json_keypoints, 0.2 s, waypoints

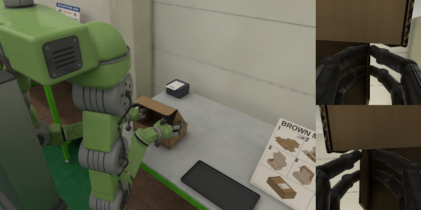R 556 -113 912, 97 -5 -24, 6 100 4, 16, tips 19 -17 146, 18 16 147, -18 16 146, -18 -16 146. L 558 100 912, 97 4 -25, -5 100 -4, 0, tips 19 6 145, 18 -6 145, -18 -7 146, -18 5 145. Base. Camera -230 -597 1614, 67 51 -54, 61 -79 0
{"right": {"points": [439.4, -106.6, 940.8, 554.6, -131.0, 911.2, 556.9, -94.7, 912.6], "thumb": [18.6, -16.9, 146.2], "index": [18.4, 15.5, 146.5], "middle": [-18.4, 15.7, 146.3], "ring": [-18.4, -16.3, 146.3]}, "left": {"points": [442.1, 94.9, 941.9, 557.7, 110.0, 911.6, 558.8, 90.0, 912.5], "thumb": [18.5, 6.1, 145.4], "index": [18.4, -5.8, 145.1], "middle": [-18.4, -6.9, 145.8], "ring": [-18.4, 5.4, 145.2]}, "base": [0.0, 0.0, 0.000]}

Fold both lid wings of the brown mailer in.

{"right": {"points": [440.2, -106.5, 940.3, 555.3, -130.3, 910.7, 557.6, -95.3, 912.0], "thumb": [18.6, -14.7, 146.3], "index": [18.4, 15.9, 146.6], "middle": [-18.4, 15.9, 146.2], "ring": [-18.4, -16.2, 146.3]}, "left": {"points": [442.2, 94.8, 941.5, 557.7, 109.8, 911.1, 558.8, 89.9, 911.9], "thumb": [18.5, -21.5, 126.8], "index": [18.4, 31.8, 115.7], "middle": [-18.4, 29.3, 120.7], "ring": [-18.4, -28.0, 122.2]}, "base": [0.1, -0.1, 0.000]}
